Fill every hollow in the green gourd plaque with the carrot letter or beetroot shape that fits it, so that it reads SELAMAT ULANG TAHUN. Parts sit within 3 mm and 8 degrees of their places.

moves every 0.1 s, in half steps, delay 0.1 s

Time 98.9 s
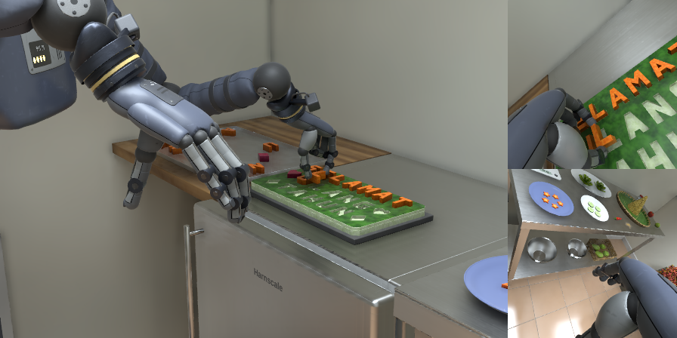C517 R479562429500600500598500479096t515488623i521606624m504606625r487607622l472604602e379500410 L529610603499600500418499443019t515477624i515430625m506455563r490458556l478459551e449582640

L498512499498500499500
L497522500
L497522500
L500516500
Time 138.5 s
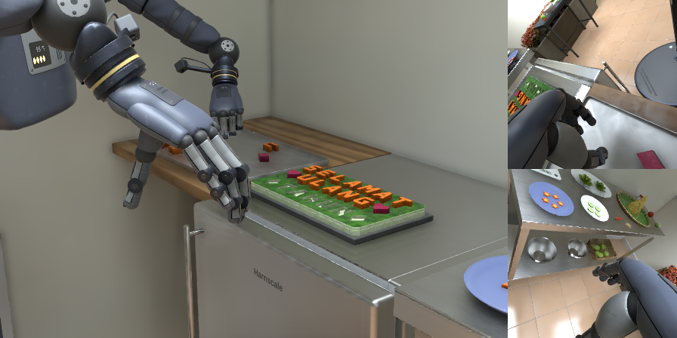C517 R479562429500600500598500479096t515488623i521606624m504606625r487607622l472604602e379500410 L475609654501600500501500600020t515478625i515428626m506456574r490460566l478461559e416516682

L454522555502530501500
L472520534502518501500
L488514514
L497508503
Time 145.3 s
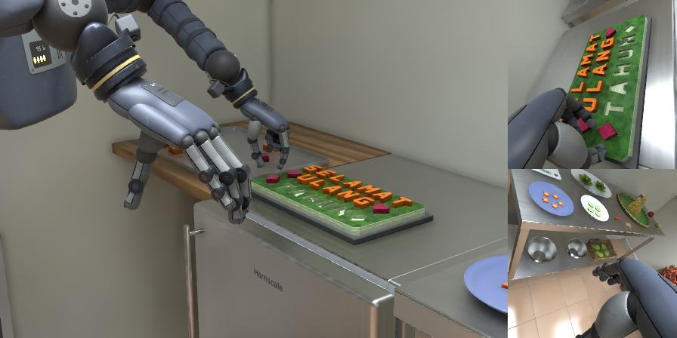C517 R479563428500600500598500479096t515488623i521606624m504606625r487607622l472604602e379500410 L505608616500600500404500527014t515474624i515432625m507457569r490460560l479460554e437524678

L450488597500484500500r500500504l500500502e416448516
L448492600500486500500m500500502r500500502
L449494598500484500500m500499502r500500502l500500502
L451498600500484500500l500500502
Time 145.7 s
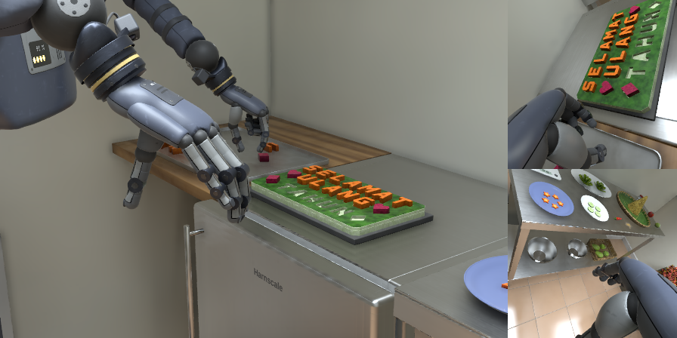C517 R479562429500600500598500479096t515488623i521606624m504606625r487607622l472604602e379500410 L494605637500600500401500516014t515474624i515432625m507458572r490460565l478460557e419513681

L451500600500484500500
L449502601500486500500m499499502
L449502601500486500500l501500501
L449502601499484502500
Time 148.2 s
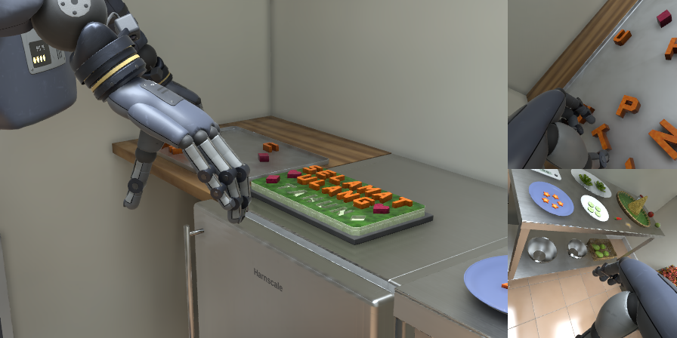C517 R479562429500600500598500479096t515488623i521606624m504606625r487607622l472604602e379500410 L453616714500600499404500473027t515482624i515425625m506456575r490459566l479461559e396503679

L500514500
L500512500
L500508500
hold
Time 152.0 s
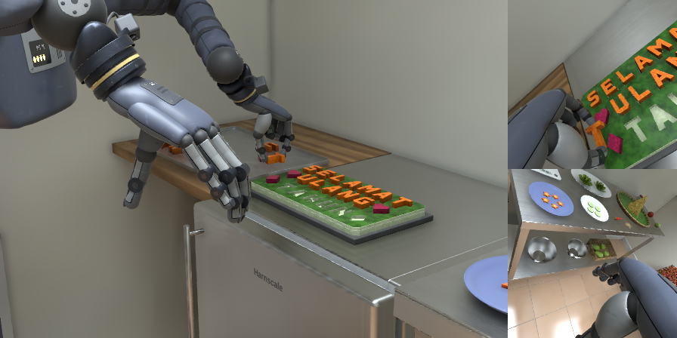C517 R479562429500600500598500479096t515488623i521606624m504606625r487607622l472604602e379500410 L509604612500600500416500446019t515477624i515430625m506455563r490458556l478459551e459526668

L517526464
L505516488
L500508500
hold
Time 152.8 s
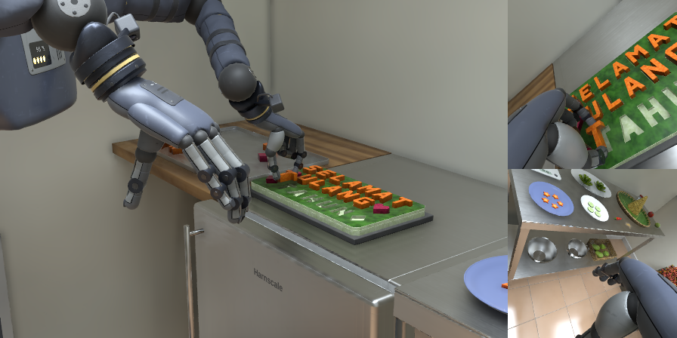C517 R479562428500600500598500479096t515488623i521606624m504606625r487607622l472604602e379500410 L513610603500600500417500444019t515477624i515430625m506455563r490458556l478459551e469530659

L497522500
L500516500
hold
hold
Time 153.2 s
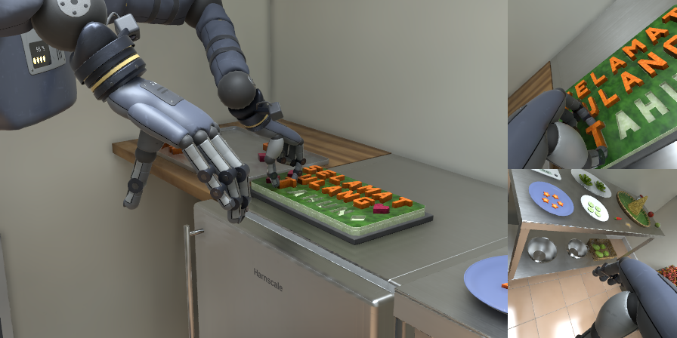C517 R479562429500600500598500479096t515488623i521606624m504606625r487607622l472604602e379500410 L513614603500600500417500444019t515477624i515430625m506455563r490458556l478459551e469532658

hold
L500502500t500496499i501504499
Lt500499500i500501500
Lt500502500i500498500
Lt500503500i500497500
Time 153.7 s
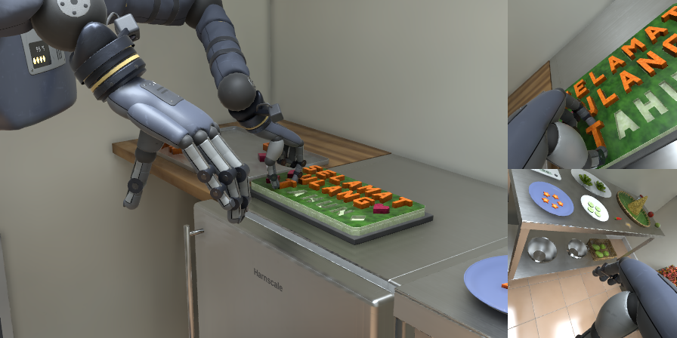C517 R479562429500600500598500479096t515488623i521606624m504606625r487607622l472604602e379500410 L513615603500600500417500444020t515478624i515430625m506455563r490458556l478459551e469532658

L499498502i500497500
L499492502
L500478500m500501503r500501502l500501501
L499466504t500501500i500499500m500500506r500501504l500501504
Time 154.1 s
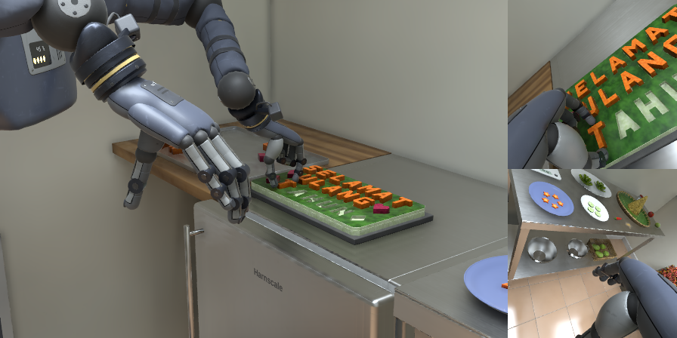C517 R479562429500600500598500479096t515488623i521606624m504606625r487607622l472604602e379500410 L513613603500600500417500444024t515480624i515427625m506455563r490458556l478459551e469532659

L489466532500496500500i500499500m500500506l500501503
L476472566500494500500i500499500m500500506r500501507l501501505
L466480591500492500500m500501505r500501505l501501504
L461486603500492500500m500501504r500501505l501501504
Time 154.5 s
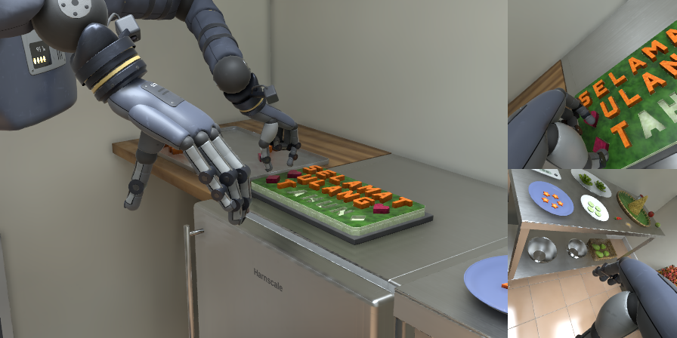C517 R479563428500600500598500479096t515488623i521606624m504606625r487607622l472604602e379500410 L509607612500600500419500441025t515481624i515426625m506456570r490459563l478460556e462528665

L461492606500492500500m500500503r500500502l500500502
L461494606500492500500l500500502
L461496606500494500500l500500501
L461498606500494500500
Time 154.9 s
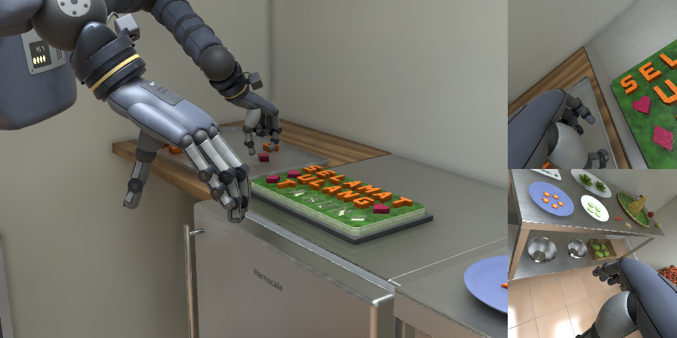C517 R479562429500600500598500479096t515488623i521606624m504606625r487607622l472604602e379500410 L500605635500600500423500437025t515481624i515425625m506456574r490460566l478461559e440524677

L463500607500492500500
L463502607500492500500e400484513
L461502606500492500500
L461502606500492500500
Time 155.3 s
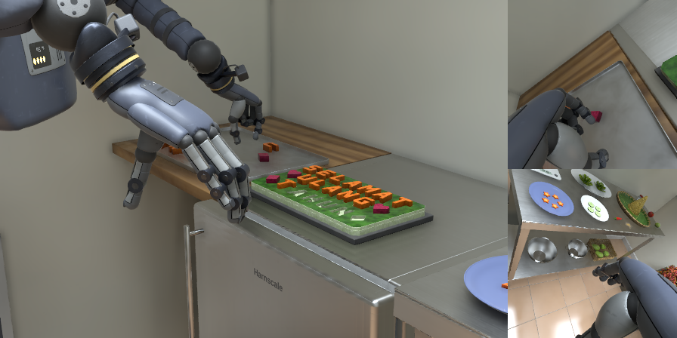C517 R479562429500600500598500479096t515488623i521606624m504606625r487607622l472604602e379500410 L492605658500600499426499433025t515481624i515425625m506456574r490460566l478461560e417519682

L461502606503492500500
L461504606503492500500e437482494
L461506606500492500500e447488492
L463508607500494500500
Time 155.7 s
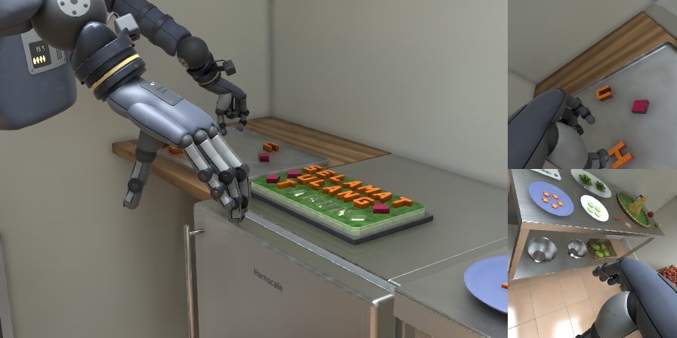C517 R479562428500600500598500479096t515488623i521606624m504606625r487607622l472604602e379500410 L483606681500600500430500428025t515481624i515425625m506456574r490460566l478461560e401515681

L463508607500494500500
L461508606500492500500
L461512606500492500500
L464516603500492500500
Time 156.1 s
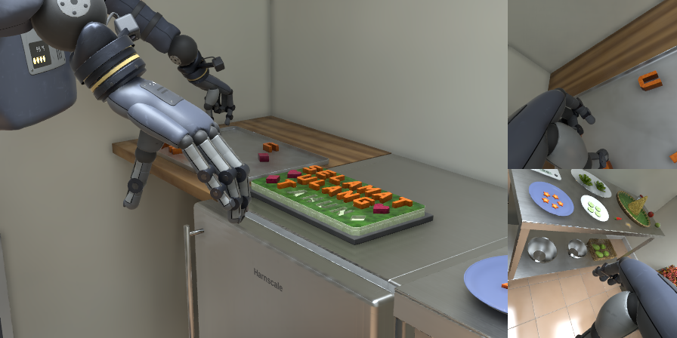C517 R479562429500600500598500479096t515488623i521606624m504606625r487607622l472604602e379500410 L474608704500600500434499425025t515481624i515425625m506456574r490460566l478461560e394511679

L470520589501492498500
L474524572503494500500
L484520544
L493514518
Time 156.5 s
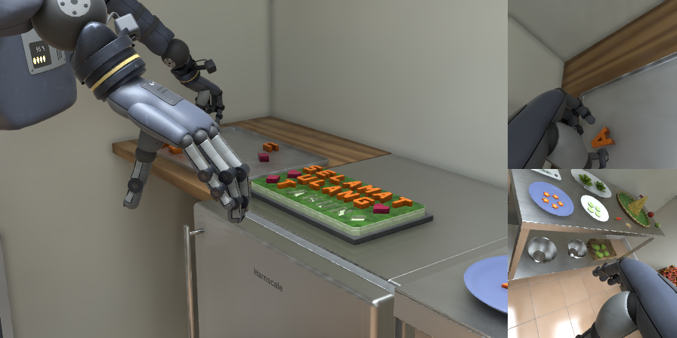C517 R479562429500600500598500479096t515488623i521606624m504606625r487607622l472604602e379500410 L467612722500600500438500422025t515481624i515425625m506456574r490460566l478461560e397510680

L499506504
hold
hold
hold
L500508500t500496500i500504500
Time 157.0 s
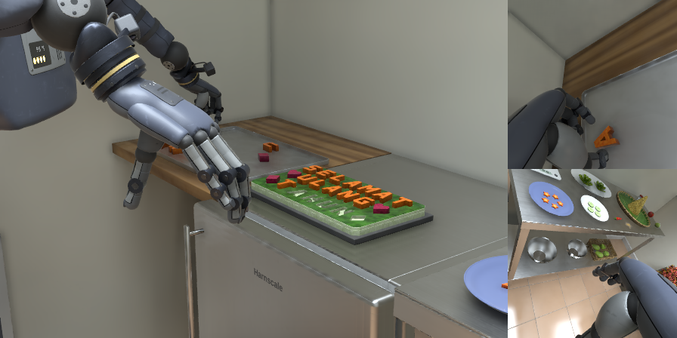C517 R479562429500600500598500479096t515488623i521606624m504606625r487607622l472604602e379500410 L467614723500600500438500422025t515481624i515425625m506456574r490460566l478461560e398511680

L500516500
L500518500i500504500
L500516500t500497500i500503500
L501514498
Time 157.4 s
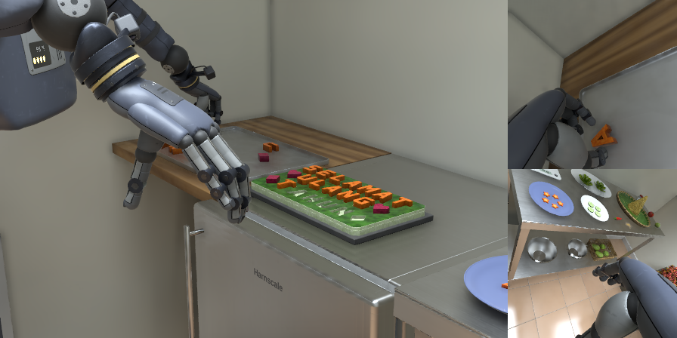C517 R479562429500600500598500479096t515488623i521606624m504606625r487607622l472604602e379500410 L467616723500600500438500422020t515477624i515429625m506456574r490460566l478461560e399513680

L498512499t501494499i501506499m500500497r500500498l501500498
L500508500t500501500i500501500m499500500r500500501l501500500
L500502500t500497500i500504500m500500499r500500499l500500499
Lt499501501i499498501m500500502r500500501l500500501
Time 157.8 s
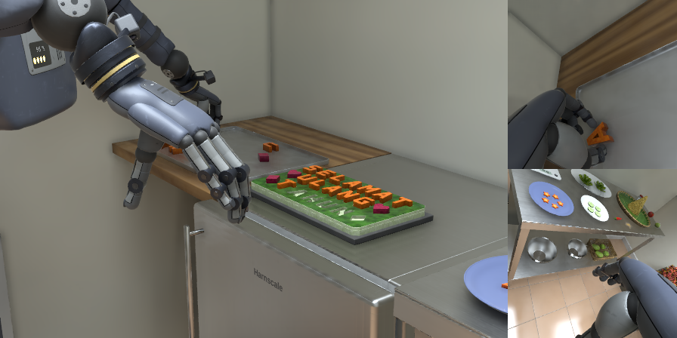C517 R479562429500600500598500479096t515488623i521606624m504606625r487607622l472604602e379500410 L467619723500600500438500422014t516474623i516433625m506456572r490460565l479461559e400514681

Lt500498500i500502500m500500501
Lt500498500i500503500
L500502500t500496500i500505500
hold
L500502500t500497500i500504500
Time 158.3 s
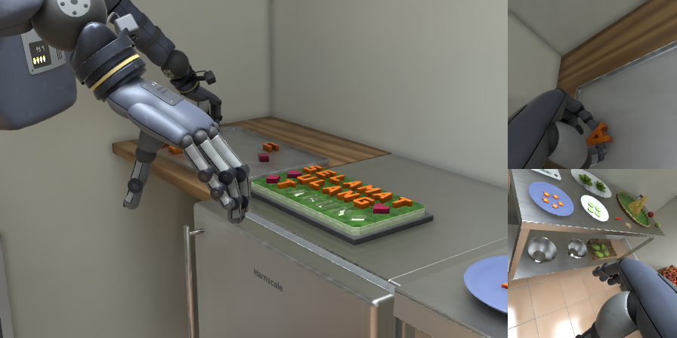C517 R479562429500600500598500479096t515488623i521606624m504606625r487607622l472604602e379500410 L467619723500600500438500422011t515472624i516435625m506457574r490460566l479461559e400515681

Lt500501500i500501500
Lt500497499i500505499m500500499r500500499l500500499
L500498500m500500497r500500497l500500498
L500486500t500495499l500500497
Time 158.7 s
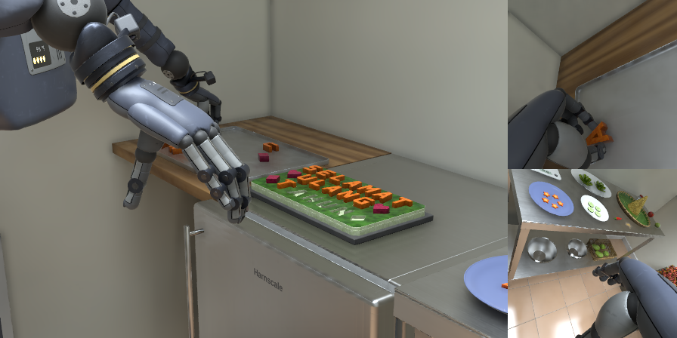C517 R479562429500600500598500479096t515488623i521606624m504606625r487607622l472604602e379500410 L467619723500600500438500422009t515471624i515438626m506457573r490460565l479461559e400515681

L500474497500502500500m500500497r500500497
L506464484500516500500m500500497r500499498l501499498e488472495
L513460466500530500500r500499498e491466495
L523462438500536500500e492462494
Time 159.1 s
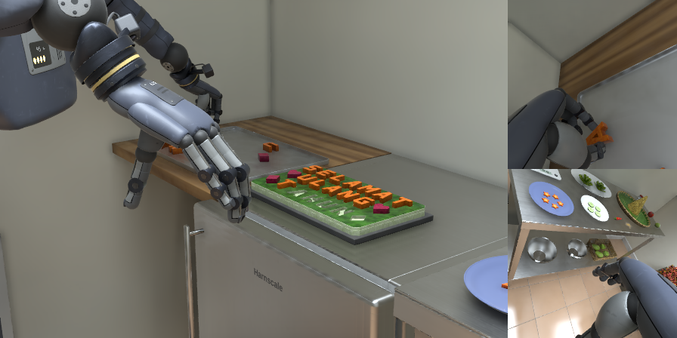C517 R479562429500600500598500479096t515488623i521606624m504606625r487607622l472604602e379500410 L468613721500600500432500427008t515470624i515438626m506456570r490459562l479460556e398511680

L532466415497538500500e492468494
L538472404497540500500e501476496
L538478401500540500500t501495499i501505498m500500499r500499499l500500499e505480497
L536484400500540500500t501494499i501506498m500500498r500499498l500500498
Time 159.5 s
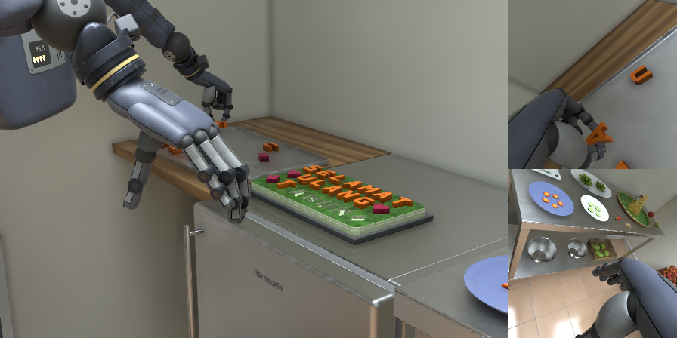C517 R479562429500600500598500479096t515488623i521606624m504606625r487607622l472604602e379500410 L475606703500600500414500450008t515470624i515438626m506456569r490459561l479460556e397504679

L538486401498538499500
L539488400498538499500t501493498m500500497r500499498l500499498
L539490400500538500500m500499498
L539490400500538500500i501506498m500499498r500500498
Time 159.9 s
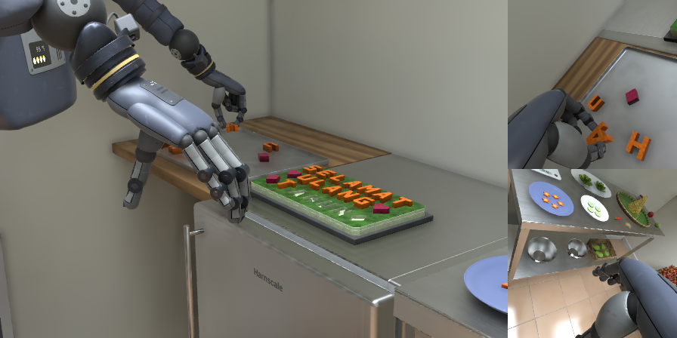C517 R479562429500600500598500479096t515488623i521606624m504606625r487607622l472604602e379500410 L484603681500600500403500477008t515470624i516438625m506456566r490458559l479459553e400502679

L538492399497538500500i501507498l500500499
L536494400497540500500m500500499r499500499
L538496399500540500500t500493498m500500499r499499499
L539496400500538500500
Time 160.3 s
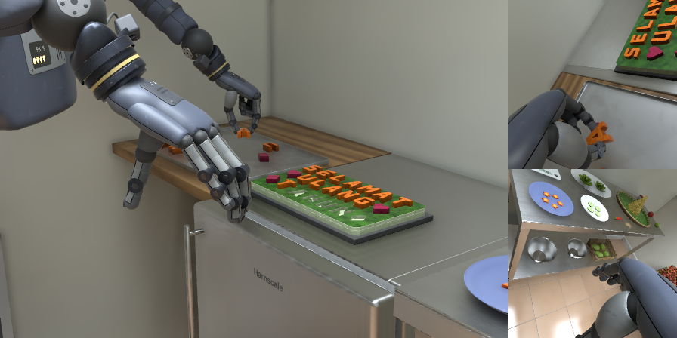C517 R479562429500600500598500479096t515488623i521606624m504606625r487607622l472604602e379500410 L493602659500600500400500506008t515470624i516438625m506455565r490458557l478459552e409501680

L539498400498538499500m500500499l500499499
L538500401498538499500
L539500400500538500500
L539500400500538500500
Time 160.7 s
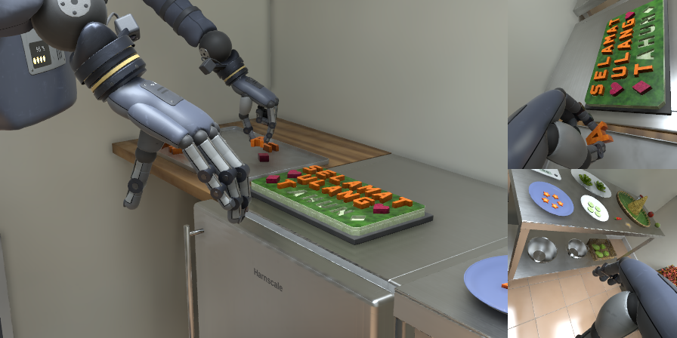C517 R479562429500600500598500479096t515488623i521606624m504606625r487607622l472604602e379500410 L501601638500600500406500534008t515470624i516438625m506455564r490457557l478458551e421506680

L536502400500538500500
L536506400500538500500
L539508400498538499500
L539512400498540499500e568578471
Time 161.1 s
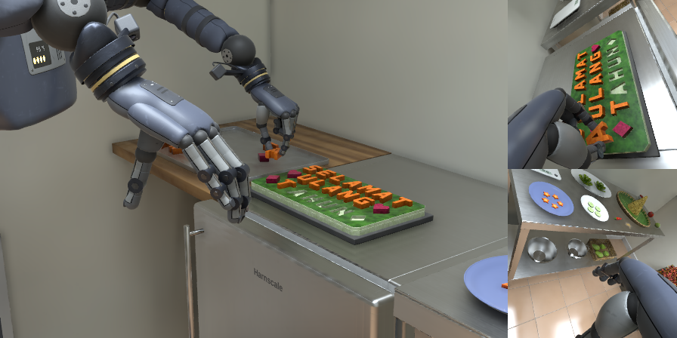C517 R479562429500600500598500479096t515488623i521606624m504606625r487607622l472604602e379500410 L510602616500600500420500559008t515470624i516438625m506455564r490457557l478458551e434521679

L538518404500538500500e573568462
L532524418500536500500e566560459
L524530437500532500500
L512526463498520499500
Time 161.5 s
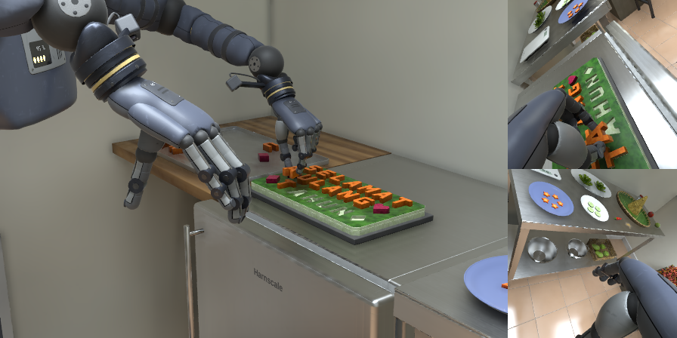C517 R479562428500600500598500479096t515488623i521606624m504606625r487607622l472604602e379500410 L518607597499600500439500580008t515470624i516438625m506455564r490457557l478458551e449536672

L504516485500506497500
hold
hold
L500500500
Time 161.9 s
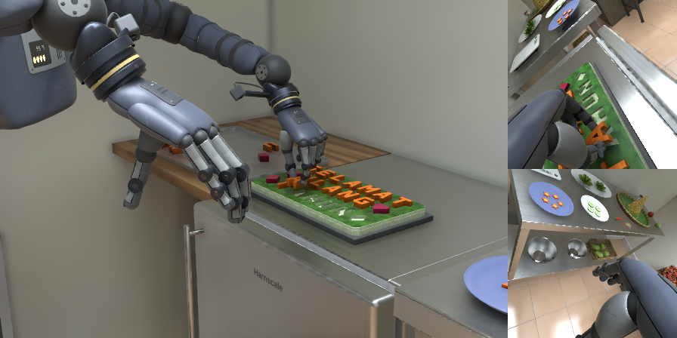C517 R479562429500600500598500479096t515488623i521606624m504606625r487607622l472604602e379500410 L519610593500600500444500583008t515470624i516438625m506455564r490457557l478458551e453541668

hold
L500502500
L499512502
L499522502
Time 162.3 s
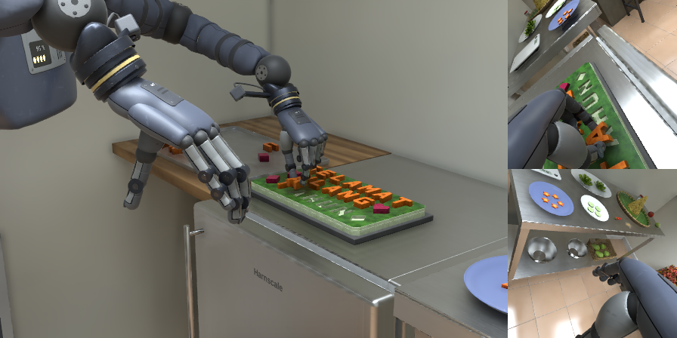C517 R479562428500600500598500479096t515488623i521606624m504606625r487607622l472604602e379500410 L519610593500600500444500583008t515470624i516438625m506455564r490457557l478458551e453541668

L500522500
L500514500
L500508500
hold
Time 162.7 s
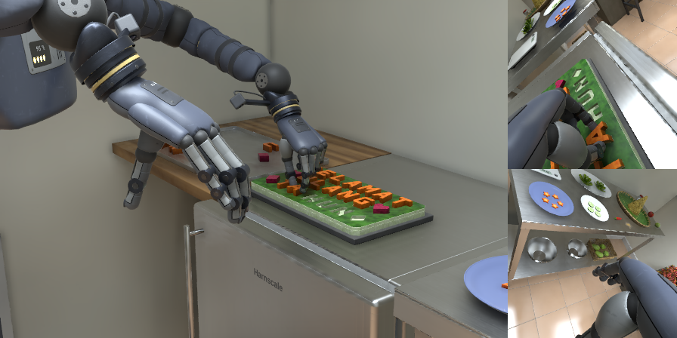C517 R479562429500600500598500479096t515488623i521606624m504606625r487607622l472604602e379500410 L519614593500600500444500583008t515470624i516438625m506455564r490457557l478458551e453543668

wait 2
Lt501496499i501504499
L500502500t499500500i500501500
Lt500502500i500498500
Lt500502500i500497500
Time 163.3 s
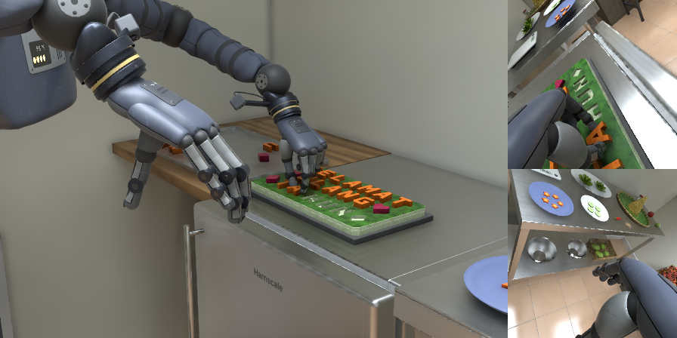C517 R479562429500600500598500479096t515488623i521606624m504606625r487607622l472604602e379500410 L519615593500600500444500583009t515471624i516438625m506455564r490457557l478458551e453543668

L500498500
L500492500
L500478500i499498500m500500501r500500501l500500501
L498466506500502500500i499498500m500501505r500500503l501502503
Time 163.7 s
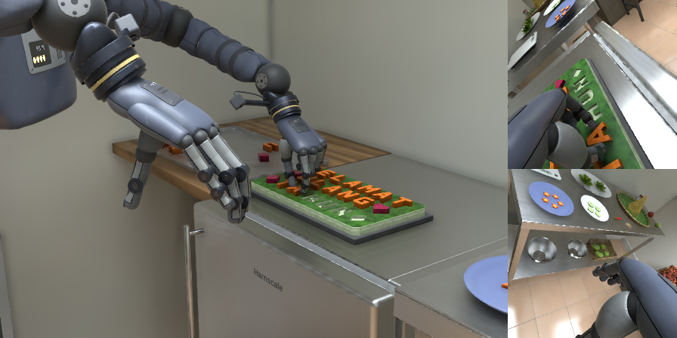C517 R479562429500600500598500479096t515488623i521606624m504606625r487607622l472604602e379500410 L519614593500600500444500583012t515472624i516436625m506455564r490457557l478458551e453543668

L488464527500516500500t500501500m500500505r500502506l501503504
L475468552500530500500i500499500m500500504r500501504l500501504
L467478574500538500500i500499500m500500502r500500503l500500503
L461488584500540500500m500500502r500500502l500500503
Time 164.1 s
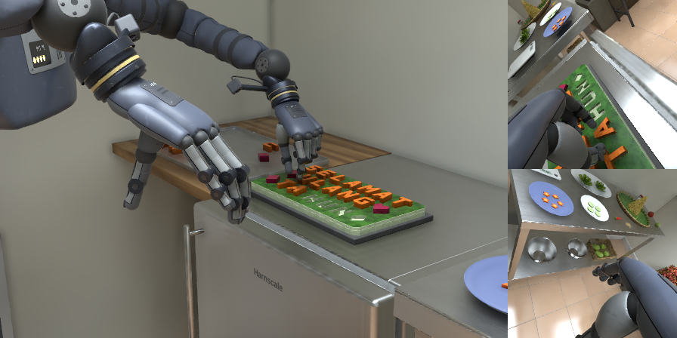C517 R479563428500600500598500479096t515488623i521606624m504606625r487607622l472604602e379500410 L516607599501600500453500588013t515473624i515433625m507456568r490459562l478460555e449537671

L460492589499540502500m500500502r500500502
L460496589499538502500m500500502r500500502
L460498589500538500500m500500502r500500502l501500501
L458500588500540500500m500500502r500501501l501500501
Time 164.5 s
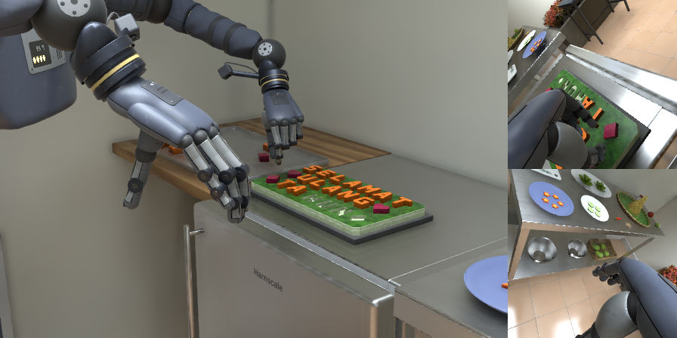C517 R479562429500600500598500479096t515488623i521606624m504606625r487607622l472604602e379500410 L507605618500600500481500598014t515473624i515432625m507456570r490458564l478460558e441529676

L458502590500540500500m500500502r500501501
L458504590502540501500m500500502
L458506590502540501500m499500502r500501501
L458508588502540501500
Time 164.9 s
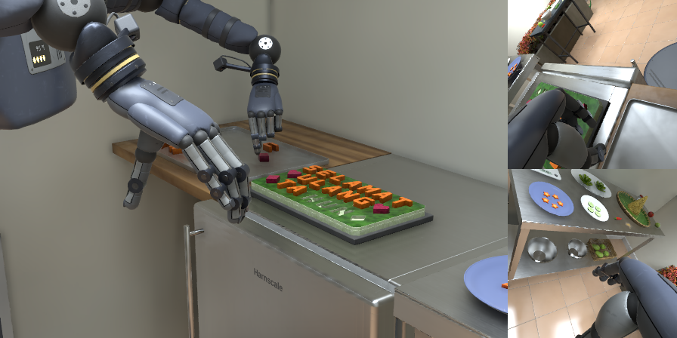C517 R479562429500600500598500479096t515488623i521606624m504606625r487607622l472604602e379500410 L498605637501600500510500600014t515473624i515432625m507456573r490459565l479461559e436523679

L458508588502538501500
L460512589500538500500m500500501
L460514589500538500500
L461518584502538501500
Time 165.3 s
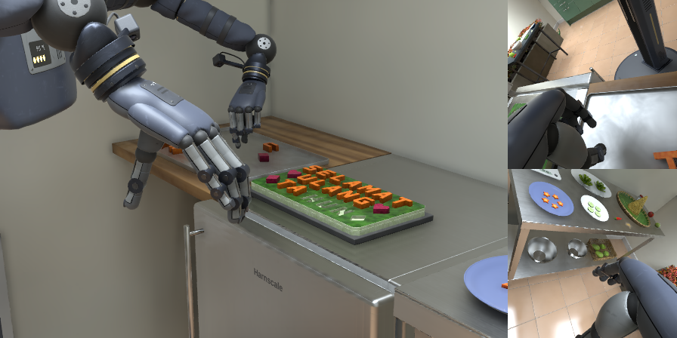C517 R479562429500600500598500479096t515488623i521606624m504606625r487607622l472604602e379500410 L489607656501600499538500593014t515473624i515432625m506457574r490460566l479461559e434521679

L465524573502538501500
L473526558502532501500
L485522534502520501500
L494516513
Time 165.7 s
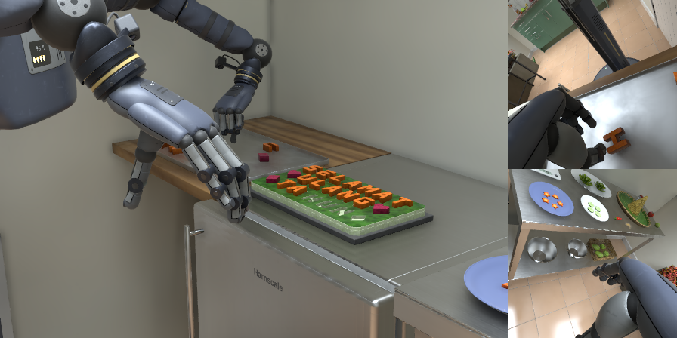C517 R479562429500600500598500479096t515488623i521606624m504606625r487607622l472604602e379500410 L481612672500600500561500579014t515473624i515432625m506457574r490460566l479461559e435523679

hold
L500502500
hold
hold
L500508500t500506500i500496500
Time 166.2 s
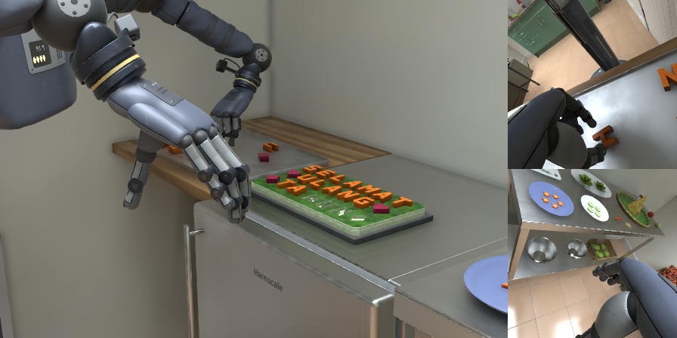C517 R479562429500600500598500479096t515488623i521606624m504606625r487607622l472604602e379500410 L480614674500600500564500577014t515473624i515432625m506457574r490460566l479461559e435524679

L500516500
L500518500
L500516500
L500514500
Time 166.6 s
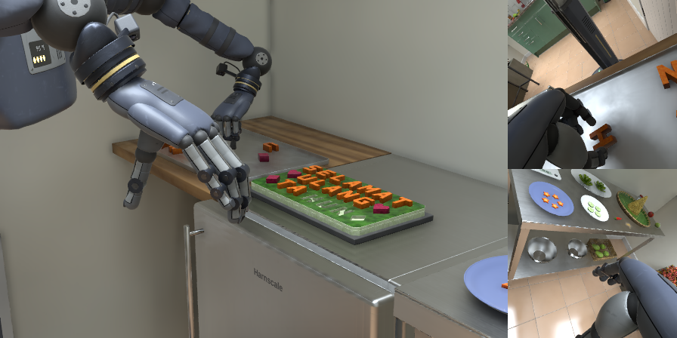C517 R479562429500600500598500479096t515488623i521606624m504606625r487607622l472604602e379500410 L480616674500600500564500577021t515479624i515429625m506457574r490460566l479461559e436526678

L498512499t500500501
L498508499
hold
hold
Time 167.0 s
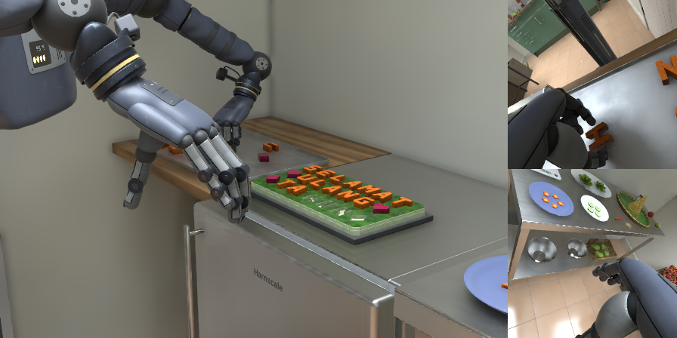C517 R479562429500600500598500479096t515488623i521606624m504606625r487607622l472604602e379500410 L480619674500600500564500577021t515479624i515428625m506457574r490460566l479461559e437527678

hold
L500500500t501494500i500504500
hold
Lt500494500i500504500
Lt500495500i500504500
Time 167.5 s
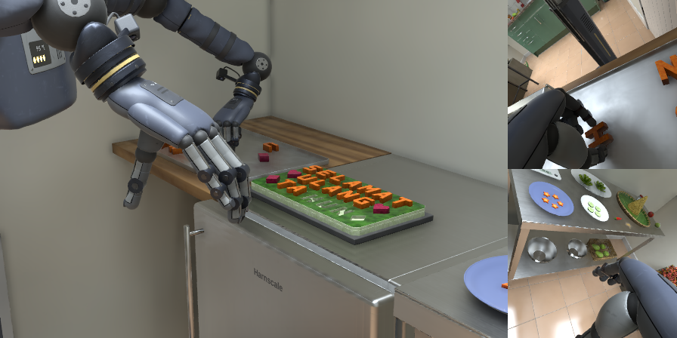C517 R479562429500600500598500479096t515488623i521606624m504606625r487607622l472604602e379500410 L480619674500600500564500577015t515474625i515431625m506457574r490460566l479461559e437527678

Lt500495500i500504500
Lt500498499i500502499
L500488500t500494498i500506498m500500498r500500498l500500499
L501474498500498500500t501492497i501508498m500500497r500500497l500500497
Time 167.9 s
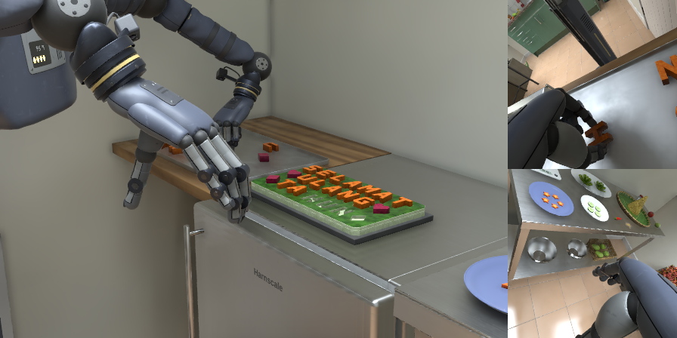C517 R479562429500600500598500479096t515488623i521606624m504606625r487607622l472604602e379500410 L480619674500600500564500577013t515472625i515432625m506457574r490460566l479461559e437527678

L506462487500486500500l501500497
L513456472500472500500m500500497r500500497
L526458447500466500500m500500497r500500497l501499498
L537460424500464500500m500500497l500500498
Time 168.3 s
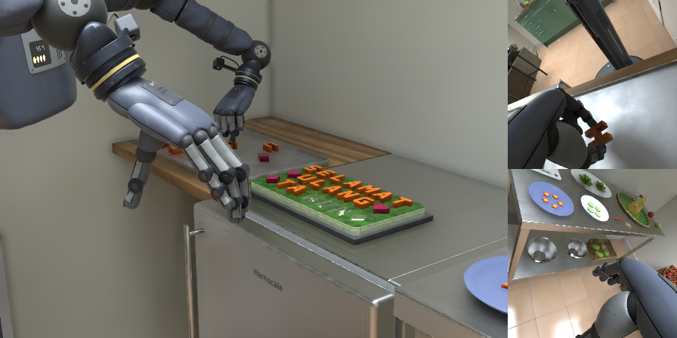C517 R479562429500600500598500479096t515488623i521606624m504606625r487607622l472604602e379500410 L482611670500600500552500585012t515471624i515433625m506456571r490460563l479460556e434522679

L543468411500464500500m500500497r500500497l500500498
L546474408498466499500m500500497l500500498
L546482408498466499500m500500497r500499497l500499498
L546484408498466499500
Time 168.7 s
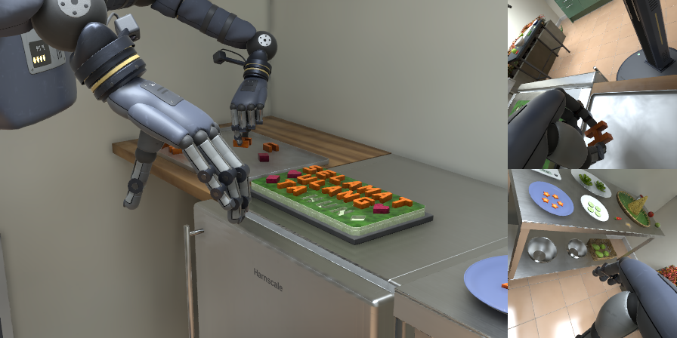C517 R479562428500600500598500479096t515488623i521606624m504606625r487607622l472604602e379500410 L492604650500600500528500596012t516471624i515433625m506456567r490460560l479460553e434520679

L544488407500466500500i501508498m500500497r500499498l500499498
L545490405500464500500
L546492408500464500500
L546494408498466499500m500499499r500499499l500499499
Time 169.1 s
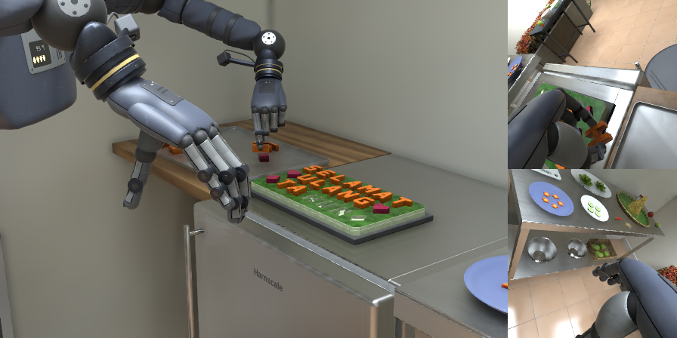C517 R479562429500600500598500479096t515488623i521606624m504606625r487607622l472604602e379500410 L502602630499600500503500600012t515471624i516433625m506456564r490459557l478459551e437525678

L545496405498466499500e534528484
L545500405500464500500
L547502406500464500500r499499499
L544508407498466499500
